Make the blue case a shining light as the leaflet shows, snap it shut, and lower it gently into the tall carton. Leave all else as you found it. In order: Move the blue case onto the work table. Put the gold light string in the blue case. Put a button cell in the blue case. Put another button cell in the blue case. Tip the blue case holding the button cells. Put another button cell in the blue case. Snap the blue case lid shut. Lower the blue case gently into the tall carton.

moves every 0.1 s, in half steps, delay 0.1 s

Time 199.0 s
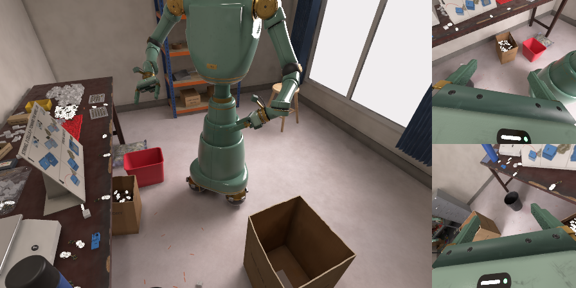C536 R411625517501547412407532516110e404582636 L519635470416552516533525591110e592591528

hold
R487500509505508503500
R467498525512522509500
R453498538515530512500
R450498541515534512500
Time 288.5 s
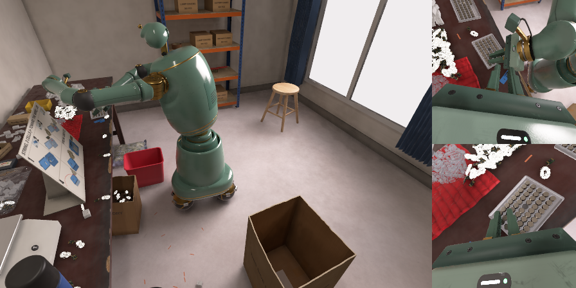C536 R304676580430570513518500598014e373626637 L310642558518571568597500475017e358605479

R502504500
R502502500
hold
hold
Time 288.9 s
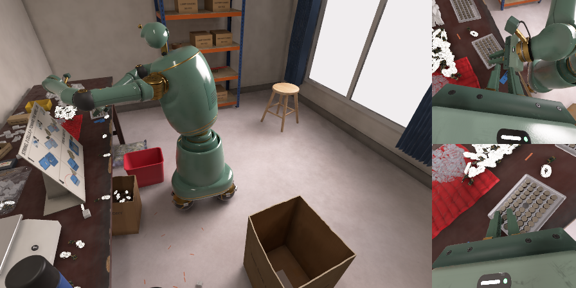C536 R304678580430570513518500598014e374627637 L310642558518571568597500475017e358605479

R502502500500502500495
hold
R502502499499500498500
hold
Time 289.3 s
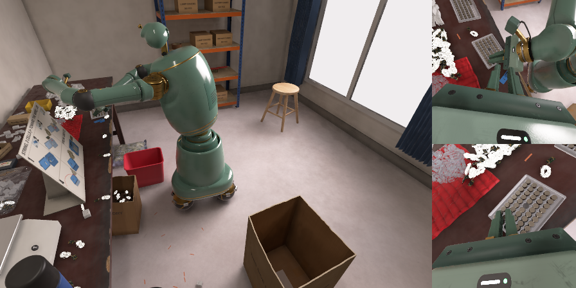C536 R304677580430570514519500598008e374627636 L310642558518571568597500475017e358605479

R502504500
hold
R502502500
R502496500
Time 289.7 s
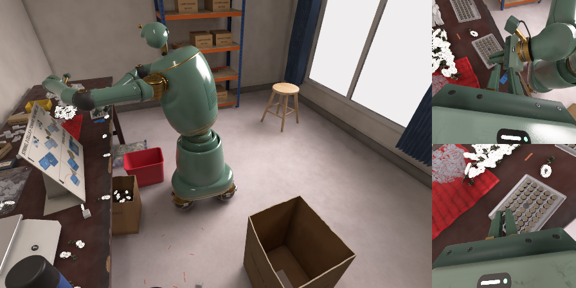C536 R304677580430570513519500598008e374627636 L310642558518571568597500475017e358605479

R502486500500500500500
R500466500
R502452499496500501500
R507454498487502503500
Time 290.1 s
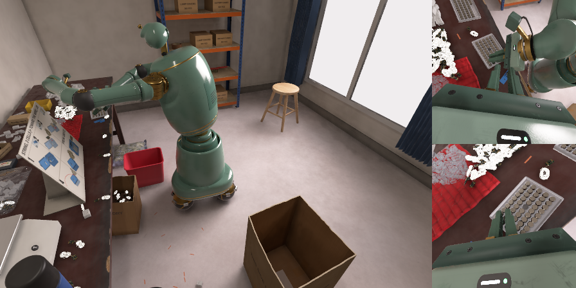C536 R304674580430570513519500598007e373625637 L310642558518571568597500475017e358605479

R510462494476502504500e496484534
R513470491467502506500
R513472491465502508500
R515474491463504509500
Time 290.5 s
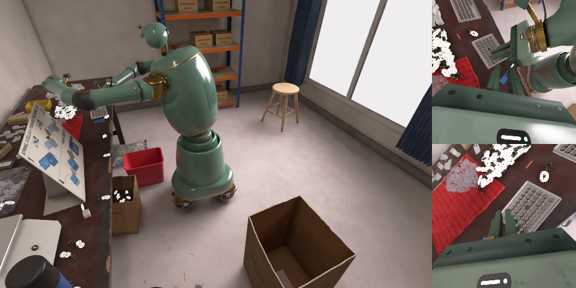C536 R306666578428569502520517597007e372622644 L310642558518571568597500475017e358605479

R515474489463504509500
R515474489463502507500
R515472491463502507500
R515472491463502509500
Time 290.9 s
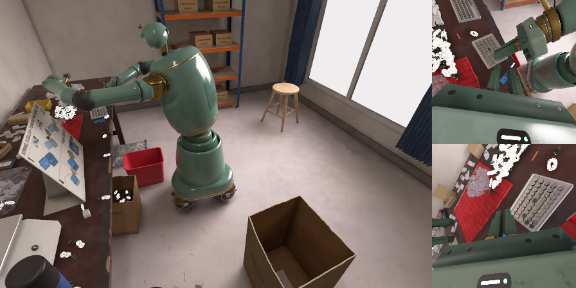C536 R309660576424563486520544587007e373626652 L310642558518571568597500475017e358605479

R513474491465502510500 L501502502
R512478493469502507500 L505512514
R510482494476502504500 L508524525500498500500
R507490498487502503500 L507522522
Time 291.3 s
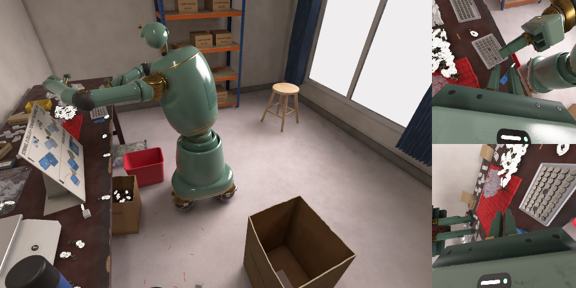C536 R312655574420553472519566572007e376631659 L310643559518571568597500475017e358605479

R502496499 L505514514
R500498498500500502500 L504506507
Le502494499
hold
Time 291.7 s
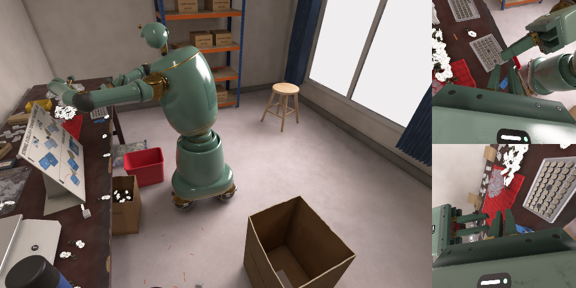C536 R312653574419550470518571568007e376632660 L311647563517571568597500475017e357607480

hold
R502494500500500500506 L495480480
R502486500500500500510 L490464465
R502482500 L494470474
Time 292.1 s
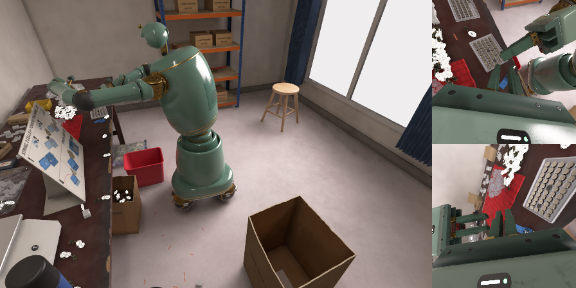C536 R312653574419550470518571568013e376632660 L310646562517571568597500475017e358605479

R502486500
R499496504507498498500
R500506506517498496500
R502516509526498494500 L502498499
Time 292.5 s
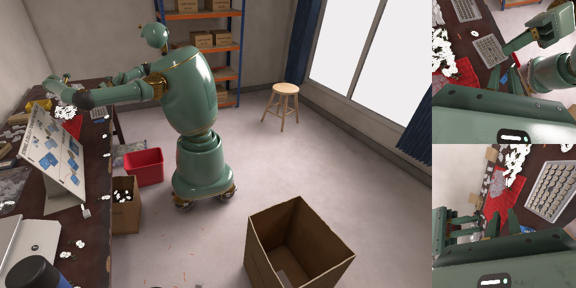C536 R312651574419551470518569570017e376630660 L310642558517571568597500475017e358604478

R501526513533498492500
R500530516537498493500
R500530515537496493500
R500530515537496491500
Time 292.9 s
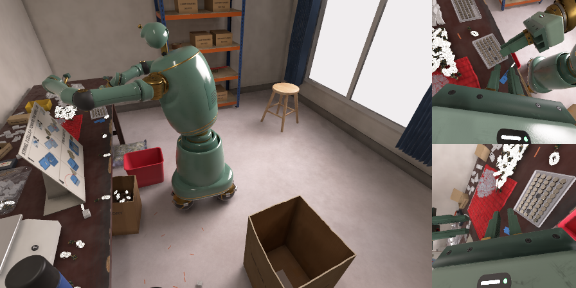C536 R312656577423560482520551584017e374626656 L310642558517571568597500475017e358604478

R500528515537498491500
R502528517537498493500
R502528517537498493496
R500528515535498492500
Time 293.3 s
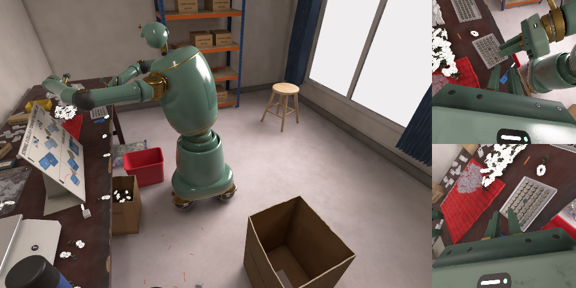C536 R312663580427568498520524595017e373623650 L310642558517571568597500475017e358604478

R498530514531498491500
R498536510520498495500
R495538505509500498500
R495526503
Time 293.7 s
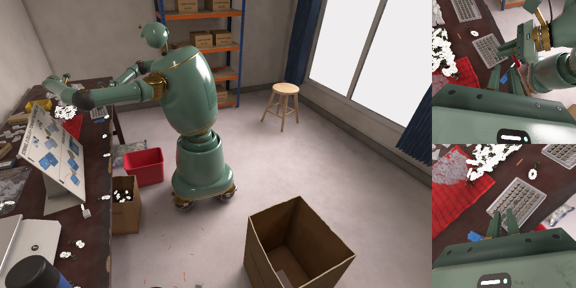C536 R311670583430571512518502598013e372623645 L310642558517571568597500475017e358604478

R500514500
hold
hold
R500498500
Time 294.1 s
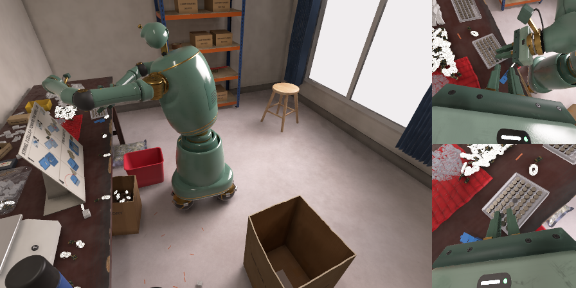C536 R311674584431571513519501598013e373625644 L310642558517571568597500475017e358604478

hold
R498500501502500500500
R483502504
R467504508
R461504509
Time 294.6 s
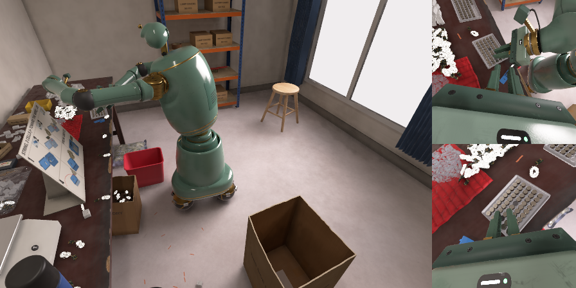C536 R308675584431571514519500598013e373625643 L310642558517571568597500475017e358604478

R465504508
R478506505
R491506502
R498506501
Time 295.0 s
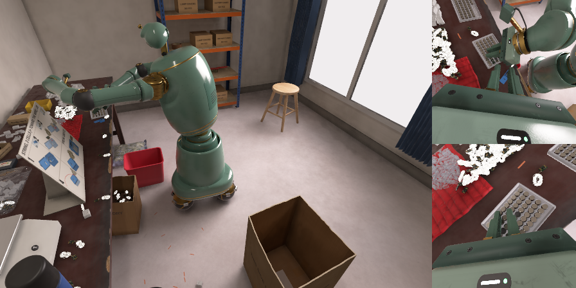C536 R301676586431571514519500598013e373626641 L310642558517571568597500475017e358604478

R500508500
R502508500
R502506500
hold
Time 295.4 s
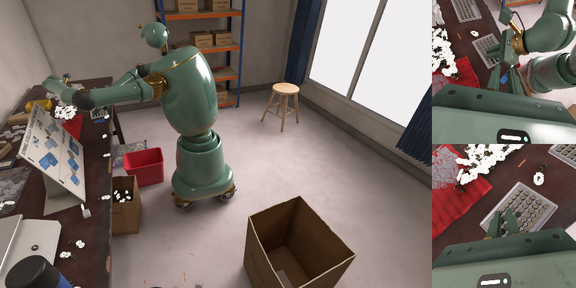C536 R301678586430570514519500598013e373627641 L310642558517571568597500475017e358604478

hold
R500502500500500500496
hold
hold
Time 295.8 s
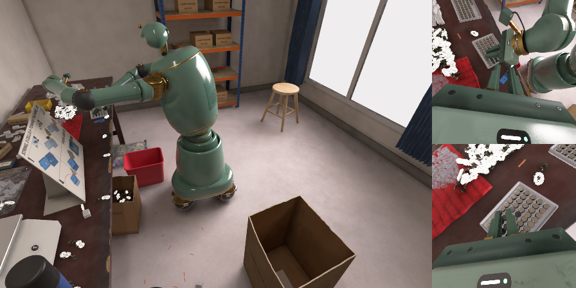C536 R301678586430570513519500598011e373627641 L310642558517571568597500475017e358604478

hold
R502500500500500498497
R502494500
R502484500e498484501
R502464500498500501500
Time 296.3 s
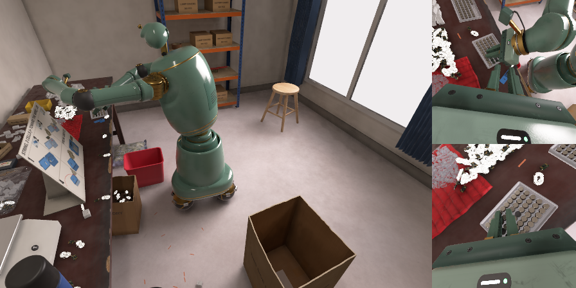C536 R301677586431571514519499598011e373627641 L310642558517571568597500475017e358604478

R503452497496500501500
R508454494487502503500
R514462487476502504500
R517468484467502506500
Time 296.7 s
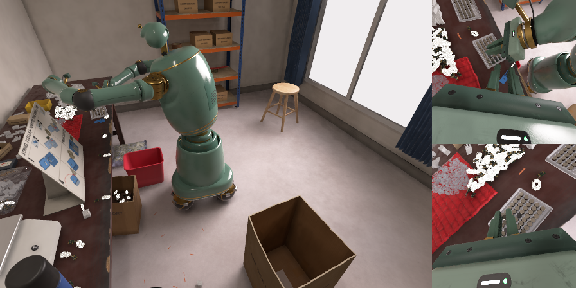C536 R302669585430570510519505598011e372622643 L310642558517571568597500475017e358604478

R517472482465502508500
R518474480465504510500
R519474480463504509500
R519474480463502509500
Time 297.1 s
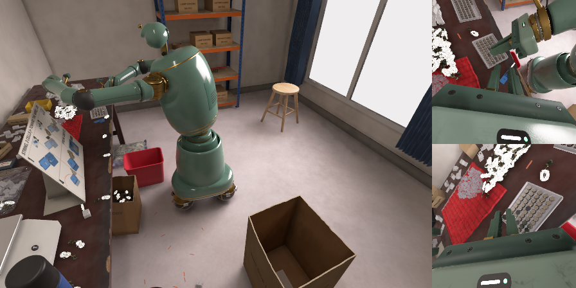C536 R306662580425566493520534592011e373623651 L310642558517571568597500475017e359604478

R519472482463502509500
R519472480463502507500
R519472480463502507500 L501502502
R516476486469502509500 L505512514
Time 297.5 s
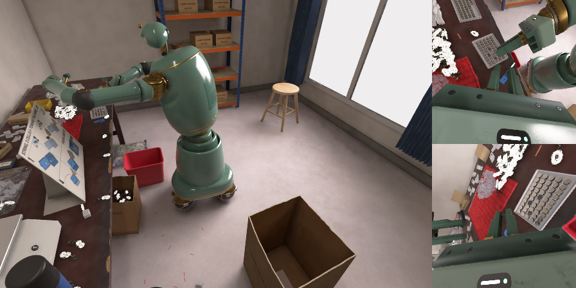C536 R310656576421557476519559578011e375628657 L310642558517571568597500475017e359604478

R513482489476502506500 L508524525502502500500
R508490494487500503500 L507522522
L504514516500500500500
L504506507
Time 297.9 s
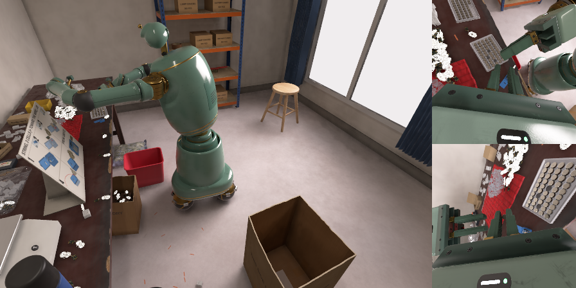C536 R312653574419550469518570569011e376632660 L311646562518570569597500475017e357606480

hold
hold
L505512514
L508524527498498501500
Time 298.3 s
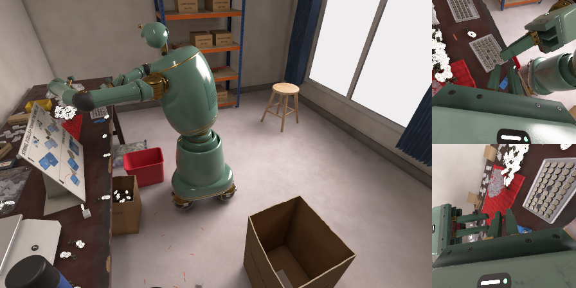C536 R312653574419550469518570569011e376632660 L311647563518571569597500475017e357606480

L510526527
L509522523498498500500
L506516516
L503510511
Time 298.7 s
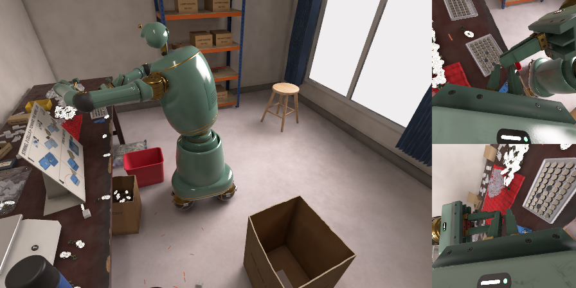C536 R312653574419550469518570569011e376632660 L312653569517572568597500476017e355608482

L502506507
L503502505
L501500502
hold
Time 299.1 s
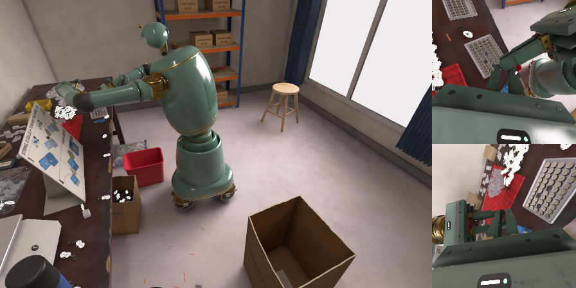C536 R312653574419550469518570569011e376632660 L313654570517572568597500476017e355609483

L500500498500500502492
hold
hold
L502498500
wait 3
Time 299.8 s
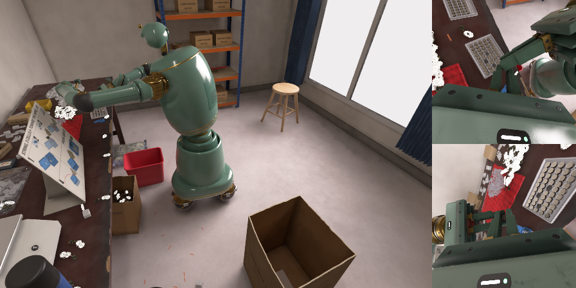C536 R312653574419550469518570569011e376632660 L313654570516572567597500476011e355609483

hold
R500498500500500500508
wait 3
R502498500
R504492507
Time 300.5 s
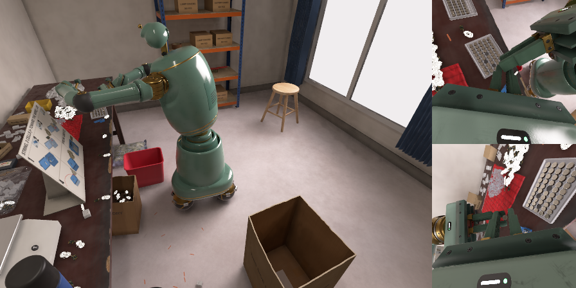C536 R312653574419550469518570569019e376632660 L313654570516572567597500476011e355609483

R506484516 L500498498
R509474531 L499494489
R512466549 L497492481
R517464562e513474561 L498496475493504502500
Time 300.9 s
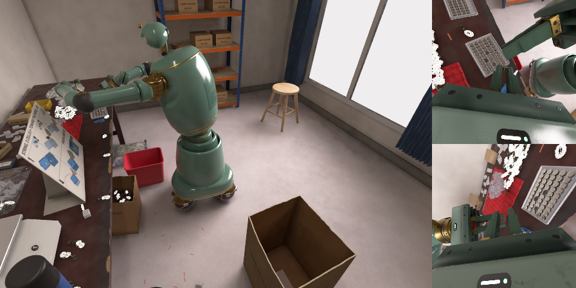C536 R313649579419550469517570569019e377630664 L312654569516572568597500476011e355609483

R520466569504500499505 L502502476486510507500
R516476560515498498500 L507510481479514511500
R511490544524498496504 L511516488473518516500
R507502531533496494500 L513520491471520517500
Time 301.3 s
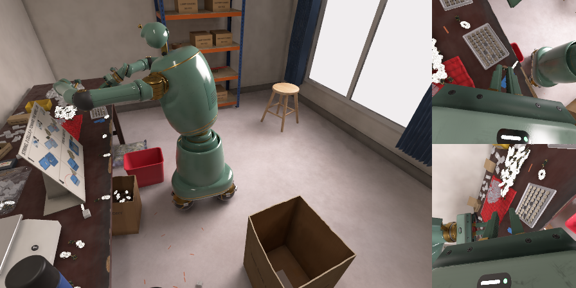C536 R317643592420553472517565574027e380624676 L313655564517580557595503469011e355606482

R506504526537494493503 L513520491471520515500e491470520
R508504525537496493500 L511518490471520515500
R508504525537496493504 L511518490471520515500
R506506524537496493500 L511520490471520515500
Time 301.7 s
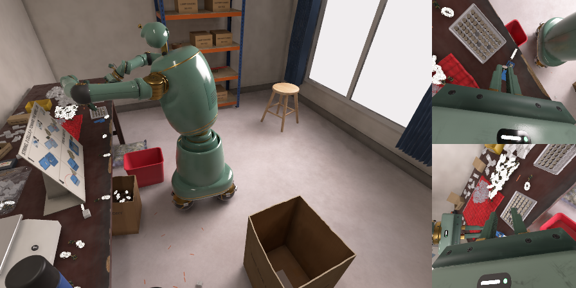C536 R318645598424563485517543589034e379616676 L315660562513592536588505454011e353601486

R506504524537496493504 L511518490471520515500
R508504525539494491500 L511516490471520517500
R508502525537494493500 L510516492473518518500
R507502522531496493500 L508520492474518514500
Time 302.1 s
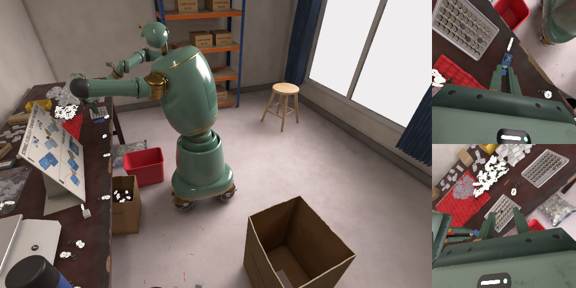C536 R320646604428569500514515598038e377609674 L317664560505599514580504440011e351596492

R504502517524498496500 L508522494479516511500
R504500509513500497500 L505528495486510507500
R502498500504500499500 L503532497
L502526499500500502500
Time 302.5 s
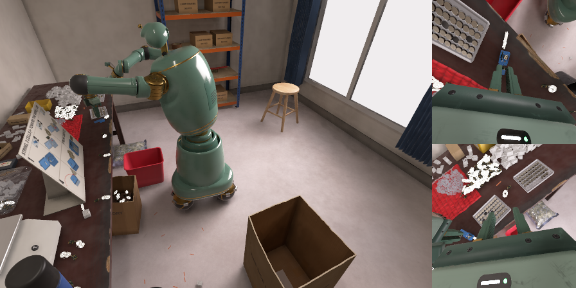C536 R320646607430571509513500599038e377605671 L318670559499600500574501432011e349594497

L502512500
R502498500 L502502500
hold
hold
L502500500489500512500
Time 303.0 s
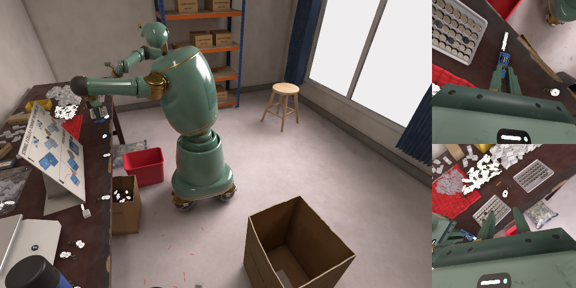C536 R320646607430570509513500599038e377605671 L318673559498600500574501432011e349596497

L501500502476500523500
L503500505473500526500
L503500503476500523500
L502502500484500514500
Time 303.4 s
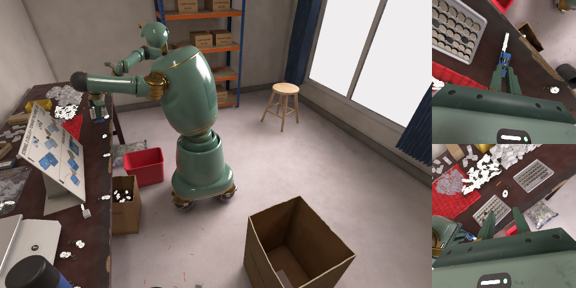C536 R320646607430570509513500599038e377605671 L319673559486598487574502432011e347592503

L502504500492500508500
L502504500
L502504500
L504502501502500499500
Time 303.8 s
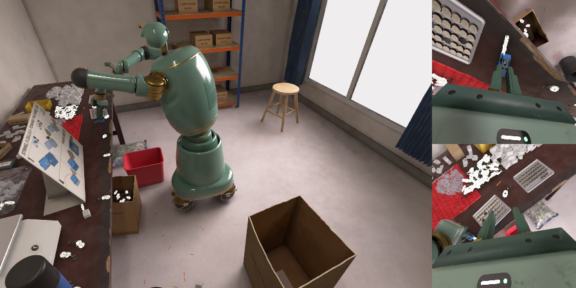C536 R320646607430571509513500599038e377605671 L319674560478595479574502432011e346591508

L503500503505500497500
L502500500509500490500
L502500500514500485500
L500500500518500484500
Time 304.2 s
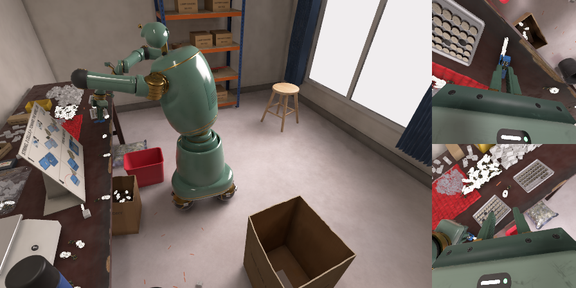C536 R320646607430570509513500599038e377605671 L319675560482597482574501432011e346592507

L500502498521500483500
L500502498518500484500
L500502500514500485500
L500500500508500492500
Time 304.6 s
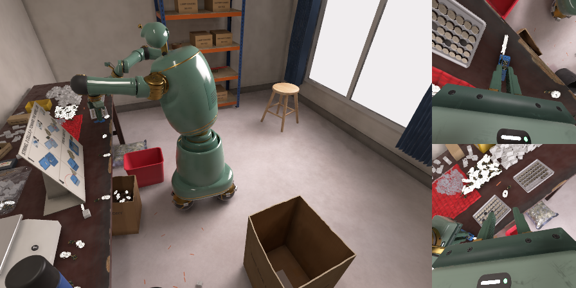C536 R320646607430571509513500599038e377605671 L319675560494600496574502432011e348596499

L502500500505500497505
hold
hold
L500496500
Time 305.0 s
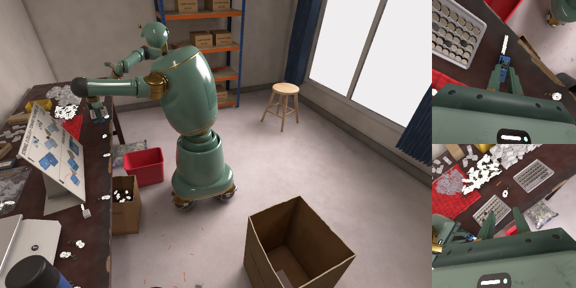C536 R320646607430570509513500599038e377605671 L319676560498600501574502432016e348598498

L500494500
L501488504
L499486510
L498490516
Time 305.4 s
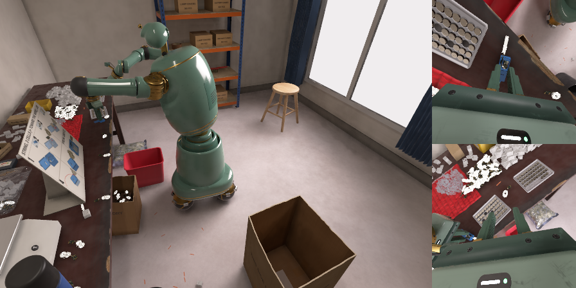C536 R320646607430570509513500599038e377605671 L319674561498600501574502433016e348597498

L498498518
L499506512
L501510504
L500512500
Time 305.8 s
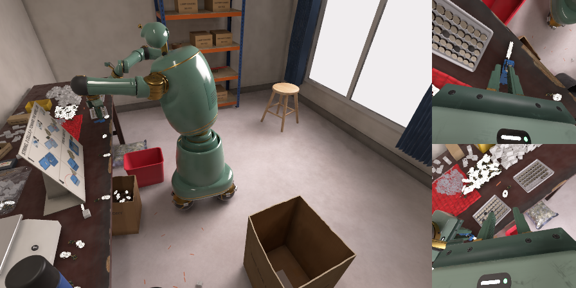C536 R320646607430571509513500599038e377605671 L318674563498600500574502433016e347597501

R502500499 L500510500
R503504488500492500500 L502500500
R503510474500482500500 L502490499500500498497
R504516462500472502500 L499486496506500493497
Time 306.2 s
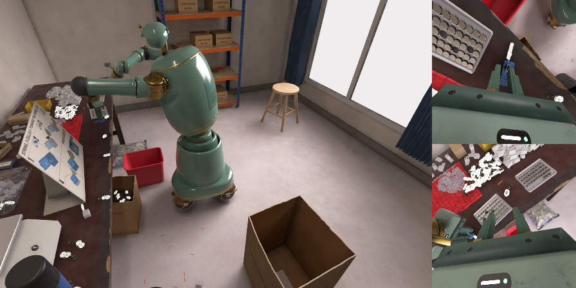C536 R320647605429571506509500600038e377605671 L318676564498600500574502432014e347598501

R504520452500466502500 L494486490513500489500
R506522446500462502500 L491488485519500482500
R506524444500460502500 L490490483525500475497
R507524446500462502500 L488492482527500474500
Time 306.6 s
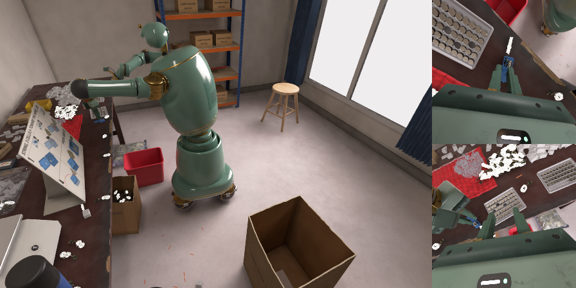C536 R321652594430570488483500599038e376612671 L317673561509599511574501433009e348599497

R507522446500462502500 L488494481527500474500
R509522447500462502500 L488492481527500474500
R509524447498462501500 L488492481527500474500
R509524447498460501500 L488490481527500474500
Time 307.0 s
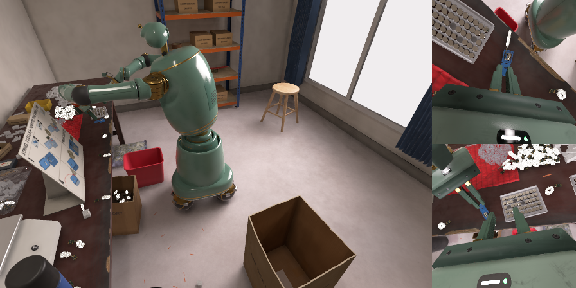C536 R322657583435569469457500590038e376617670 L314671557528591531574501433009e350605492

R509524449500460502500 L488490481527500474497
R508524451500462502500 L488494481525500473500
R510526453500466502500 L488498481524502477500
R506534467498476500500 L487512484516502486500
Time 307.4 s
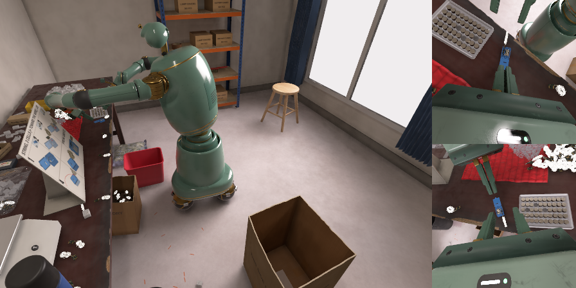C536 R324663571446568451433500574038e376622667 L311670553544576548574500432003e349611493

R503542480498486500500 L491524487506500493500
R502540492 L496520493
R501528496 L499508496500500500500
R500514498
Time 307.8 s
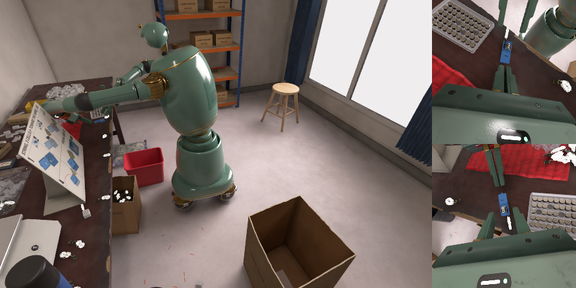C536 R324671568451568446426500568038e376627665 L309674550548571552574500432003e348615497

L502500500
hold
hold
R509504515502500499490 L512490511497500503515
R516510527504502499484 L523484524494500507524
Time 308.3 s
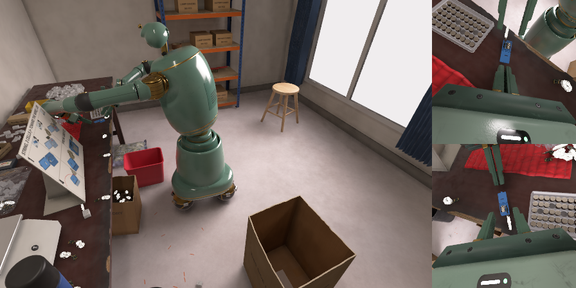C536 R324672567451568446426500568038e376628664 L309674550548571552573500432003e348615497

R517512529502502499500 L532488535491500510500
R514514524503500497500 L537496540486498513506e507478479
R506512510 L536502538486498513500e505478487
R498510500 L533506533489500512500
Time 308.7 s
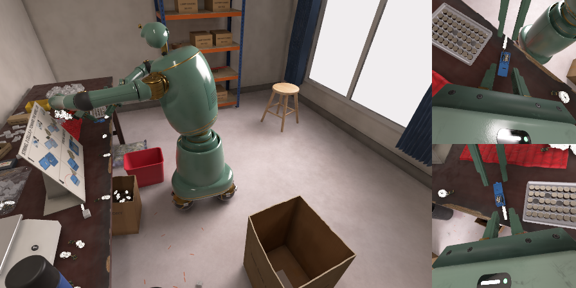C536 R327675573451570448427500568022e378629669 L315672557543577547574500432033e349612492

R497506495 L523514522
R499504498 L512522511
L505518505500500500500
L502508500
